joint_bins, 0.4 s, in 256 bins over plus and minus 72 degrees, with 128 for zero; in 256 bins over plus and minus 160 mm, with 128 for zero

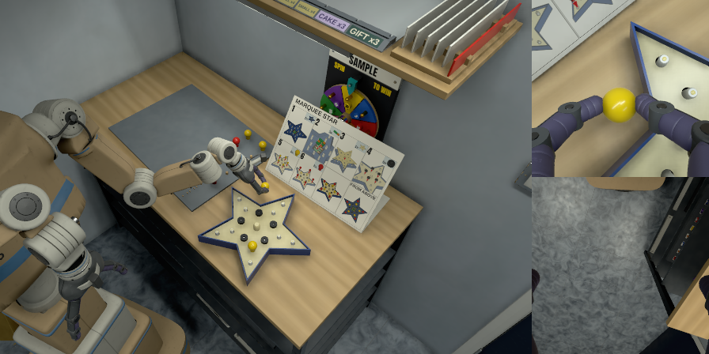R joints 128 -8 -99 79 -84 40 86, 347 -21 363, 0 0 -100, 0 100 0, 126, tips 0 -74 146, 0 74 147. L joints 24 6 34 90 38 -77 49, 440 583 90, 44 32 -84, 58 -82 -1, 22, tips 0 19 146, 0 -20 146. Torso joints 626. Base. Camera 777 -189 1158, -25 58 -77, 91 41 1

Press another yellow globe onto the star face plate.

128 128 128 128 128 128 128 255 128 128 128 128 128 128 136 119 115 118 124 133 126 15 128 128 128 128 128 128 128 128 128 128
